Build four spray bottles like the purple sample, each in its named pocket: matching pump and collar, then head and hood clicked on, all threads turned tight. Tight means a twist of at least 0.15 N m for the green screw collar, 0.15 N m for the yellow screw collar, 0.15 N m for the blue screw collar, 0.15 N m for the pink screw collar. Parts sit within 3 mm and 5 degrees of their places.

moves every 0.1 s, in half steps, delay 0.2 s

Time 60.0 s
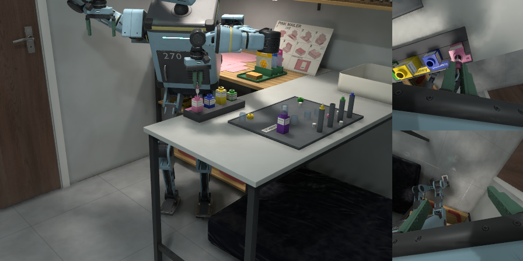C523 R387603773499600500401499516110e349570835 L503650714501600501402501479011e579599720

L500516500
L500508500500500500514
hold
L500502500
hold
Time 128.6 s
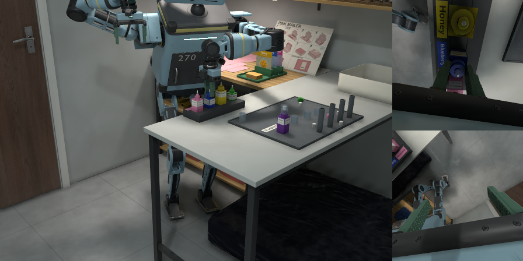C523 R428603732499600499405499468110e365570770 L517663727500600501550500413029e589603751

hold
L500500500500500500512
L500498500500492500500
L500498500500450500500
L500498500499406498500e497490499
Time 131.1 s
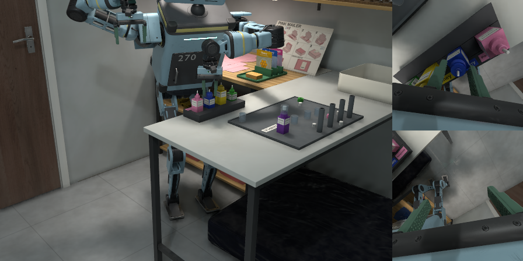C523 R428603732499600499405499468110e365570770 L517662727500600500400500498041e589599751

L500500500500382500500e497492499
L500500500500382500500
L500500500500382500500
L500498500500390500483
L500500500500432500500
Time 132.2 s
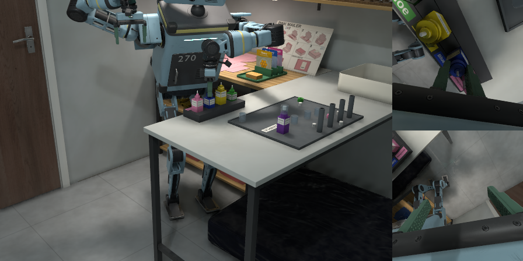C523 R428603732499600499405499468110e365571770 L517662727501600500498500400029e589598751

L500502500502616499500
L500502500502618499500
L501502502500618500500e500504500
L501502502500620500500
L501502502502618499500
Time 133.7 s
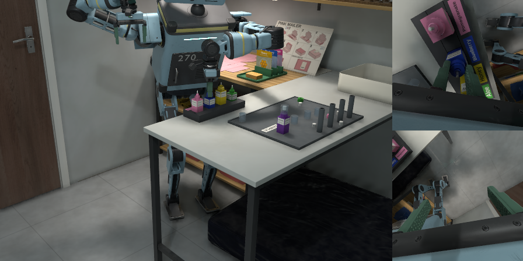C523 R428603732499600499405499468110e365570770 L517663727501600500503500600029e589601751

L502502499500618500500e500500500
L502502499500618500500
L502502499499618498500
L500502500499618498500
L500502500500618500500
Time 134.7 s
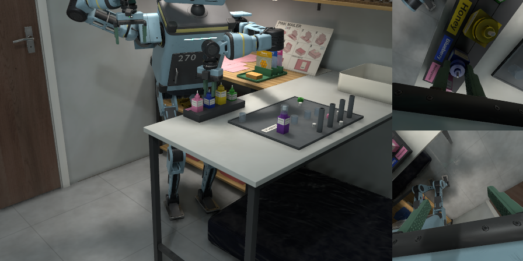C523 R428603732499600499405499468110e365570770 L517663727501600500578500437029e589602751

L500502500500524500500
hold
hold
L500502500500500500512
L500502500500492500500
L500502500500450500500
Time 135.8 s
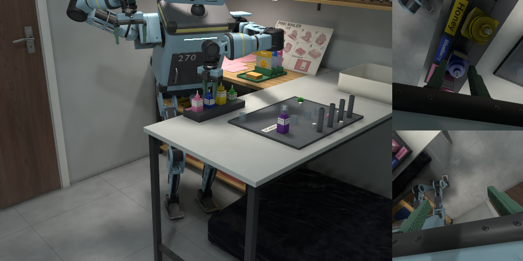C523 R428603732499600499405499468110e365570770 L517663727501600501587500451041e589602751

L500500500500380500500
L500500500500382500500
L500500500500382500500e500494500
L500500500500382500500
L500500500500382500500
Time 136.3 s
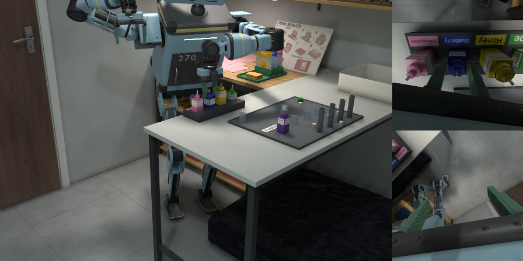C523 R428603732499600499405499468110e365570770 L517663727501600501583499556041e589603751

L500500500500382500500
L500500500500382500500
L500500500500384500500e501490502
L500500500498384501500
L500500500498382501500
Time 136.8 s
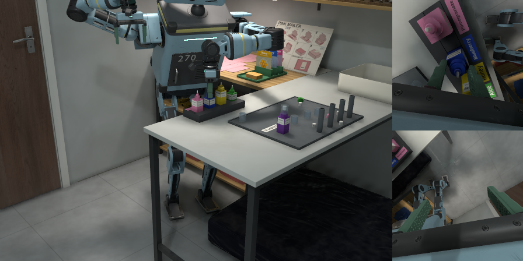C523 R428603732499600499405499468110e365571770 L517663727501600501485499599041e589602751

L501502502500382500500
L500498500500382500500
L500498500500382500500
L500500500500382500500e497492499
L500500500500382500500
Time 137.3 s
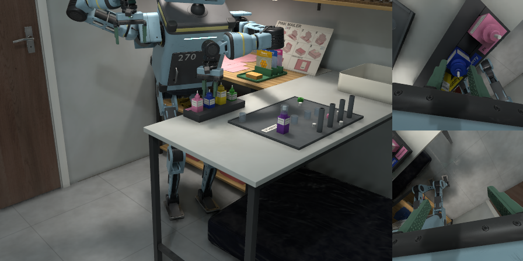C523 R428603732499600499405499468110e364570769 L517663727501600500405501531041e589601751

L500500500500382500500
L500500500500382500500
L500500500500382500500
L500500500500380500500e500494500
L500500500500390500483
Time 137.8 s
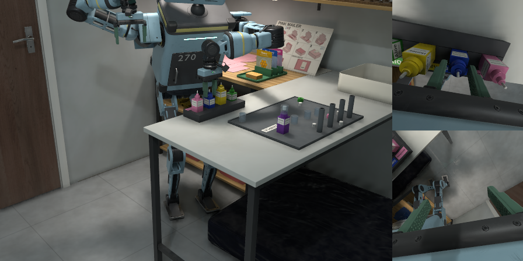C523 R428603732499600499405499468110e365570770 L517663727501600500430501429041e589600751

L500500500501432502500
hold
L500500500500496500500
hold
hold
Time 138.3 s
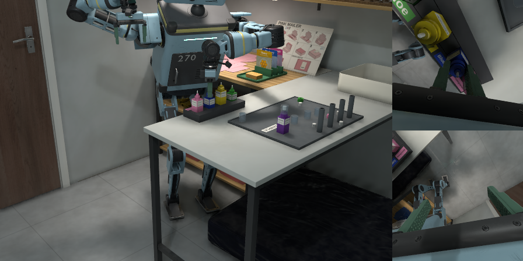C523 R428603732499600499405499468110e365570770 L517663727500600501498501400029e589599751

L500502500500548500500
L500502500500598500500e500502500
L500502500500614500500
L500502500500614500500
L500502500500616500500
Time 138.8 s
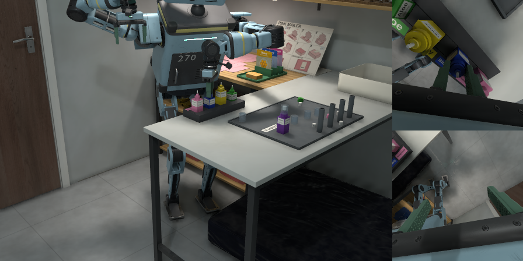C523 R428603732499600499405499468110e365570770 L517663727501600500463501407029e589599751

L501502502500616500500e500502500
L501502502500614500500
L501502502502616499500
L501502502502616499500
L501502502502616499500
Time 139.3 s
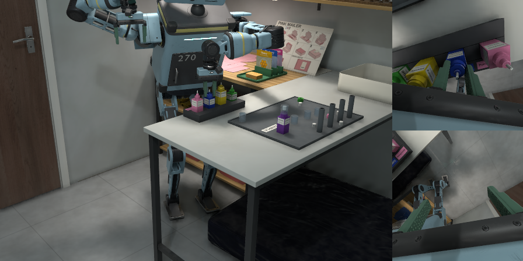C523 R428603732499600499405499468110e365570770 L517663726500600500401500489029e589600751

L501502502500616500500e500500500
L503502501500616500500
L503502501500614500500
L503502501501614497500
L500502500501616497500e497498499
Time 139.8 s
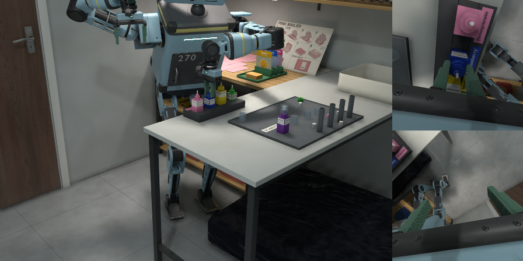C523 R428603732499600499405499468110e365570770 L517663727500600500445500583029e589601751

L500502500500616500500
L500502500500616500500
L500502500500616500500
L500502500502616499500
L503502501502616499500e500498500
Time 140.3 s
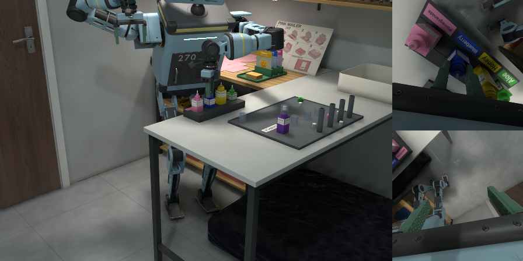C523 R428603732499600499405499468110e365570770 L517663727501600500547500588029e589602751

L503502501500616500500
L503502501500616500500
L500502500501616497500
L500502500501616497500
L502502499499618498500e497496499
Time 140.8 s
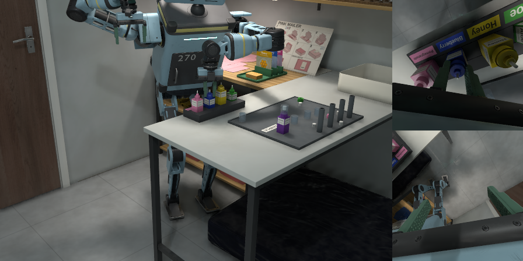C523 R428603732499600499405499468110e365570770 L517664727500600500600500499029e590603751

L502502499500612500500
L503500501500582500500
L502500499499546498500
L500500500498526501500
L500500500500514500500
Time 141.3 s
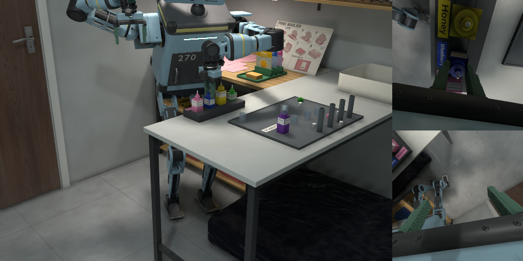C523 R428603732499600499405499468110e365570770 L517664727501600501556500417029e589603751

L500500500500506500500
hold
hold
L500500500500502500514
hold
hold
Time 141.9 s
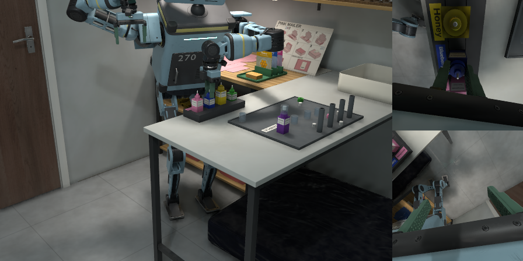C523 R428603732499600499405499468110e365570770 L517664727501600501546500411029e589603751

hold
hold
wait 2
L500496500
L500476500
L503452501500498500500
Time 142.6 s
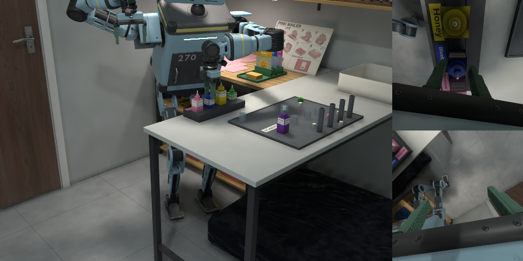C523 R428603732499600499405499468110e365570770 L517664727501600501545500411043e589603751

L509426504500492500500
L525412510500480500500
L561430523500454500500e557454534
L595466533500428500500e589472552
L613498537500416500500e600494566
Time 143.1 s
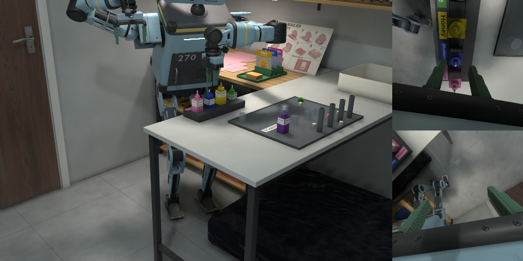C523 R428603732500600499405499468110e365570770 L521647728501600500556500417043e592595753

L618518539503412501500e600506575
L615526538503412501500e593510583
L615528538502412499500
L615530538502412499500
L614528539500412500500
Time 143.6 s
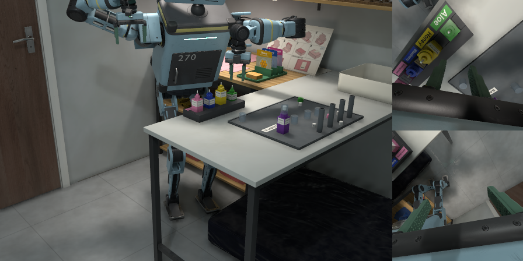C523 R428603732500600499405499468110e365570770 L552649739500600501598500482043e617593771

L614528539502412499500e561518608
L615528538502414499500e549516610
L615528538501414497500e541516613
L615530538501412497500
L615530538500412500500
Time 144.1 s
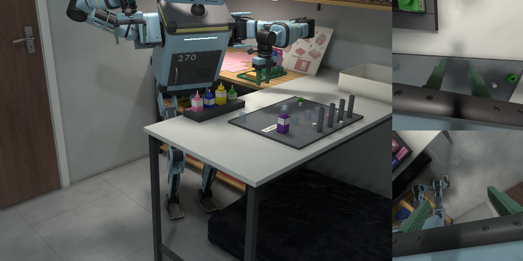C523 R428603732500600499405499468110e365570770 L583656750500600501579500561043e636598800

L615528538500412500500
L615528538502414499500
L614530539501416497500
L600532535499424498500
L586534528499434498500
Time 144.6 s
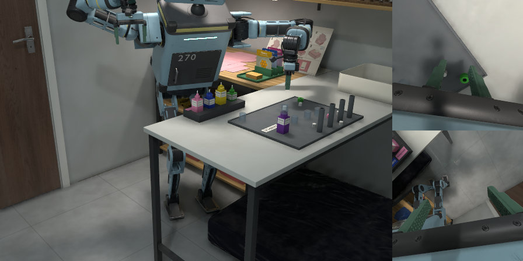C523 R428603732500600499405499468110e364570769 L614664761500600502508498600043e641604829

L557536520500456500500
L530532510500478500500
L513520503
L503506501502498499500
hold
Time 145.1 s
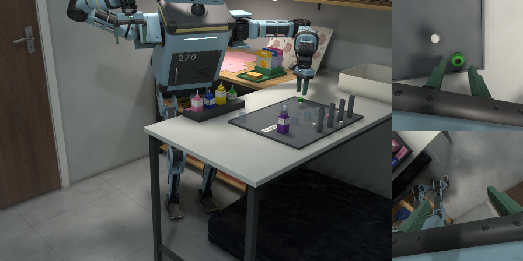C523 R428603732499600499405499468110e365570770 L631673766500600501464499593043e640606841

hold
hold
hold
L497520499
L496538500497500499500
L497540499
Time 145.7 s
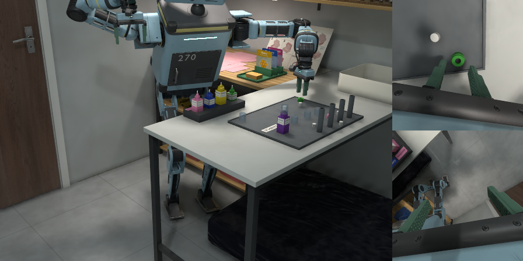C523 R428603732499600499405499468110e365570770 L631674766500600502464498593043e640606841

L500532500500500500500
L500522500
L500512500
hold
hold
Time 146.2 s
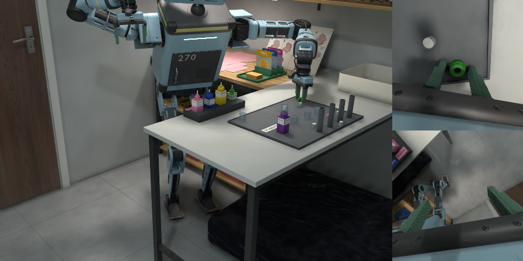C523 R428603732499600499405499468110e365570770 L630682766500600501464499593043e640608839

L500500500500500500481
hold
hold
hold
hold
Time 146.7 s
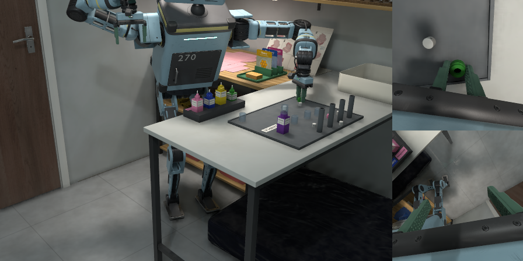C523 R428603732499600499405499468110e365570770 L630683766500600501464499593029e640608839

L500500500500500500494
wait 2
L493478499500492500500
L480458496500482500500
L452452493500458500500
L425454489500434500500e504490478
L412462486500424500500e504486464
L411468484501422502500
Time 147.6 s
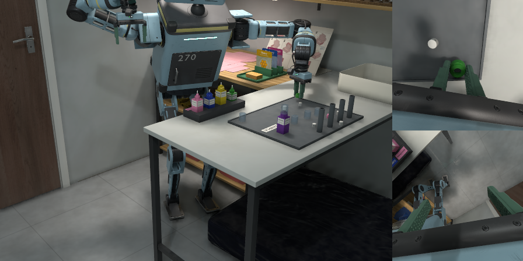C523 R428603732499600499405499468110e365570770 L625676766500600501449499586029e640607839

L414474485501424502500
L412476486500422500500
L413476488500422500500
L412474486499422503500e496484435
L412474486499422503500
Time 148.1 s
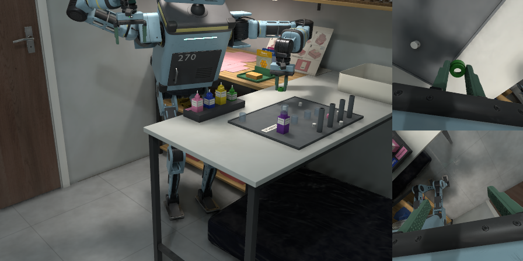C523 R428603732499600499405499468110e365570770 L602667762501600501405500531029e641605826

L414474485500422500500
L412476486500422500500
L412476486501422502500
L412474486501420502500e468476413
L412474486501420502500e458474412
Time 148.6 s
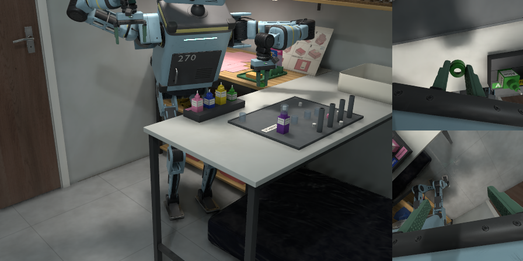C523 R428603732499600499405499468110e365570770 L578660758501600500408501460029e638601805

L410476485500420500500e453472412
L408482486500418500500e443476410
L415488487498422501500e441480422
L437502491499442503500e455492446
L463514494501466502500e473500469
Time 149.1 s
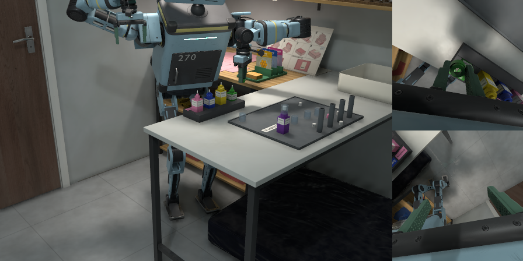C523 R428603732499600499405499468110e365570770 L554653754501600500460501408029e625594780

L485514496501484502500
hold
hold
hold
L501516502
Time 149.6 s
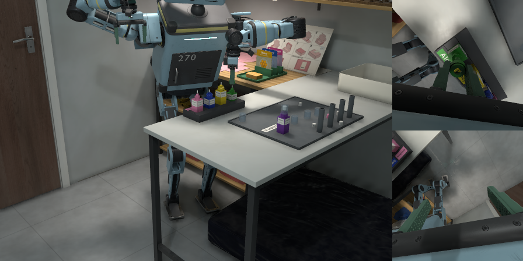C523 R428603732499600499405499468110e365570770 L544655752500600500490500401029e618593772

L503532501
L503536501
L500530500
L500522500
L500516500499508498500
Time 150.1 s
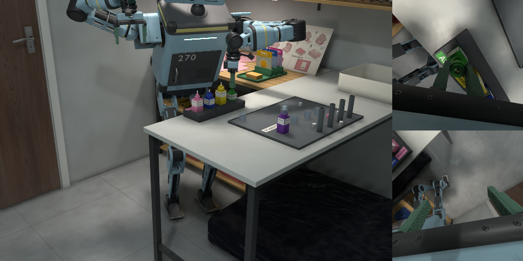C523 R428603732499600499405499468110e365570770 L545660752500600500489500401029e618596771

L500510500499548498500
L500506500500592500500e497498499
L500504500502614499500
L500500500500618500500
L500500500500618500500
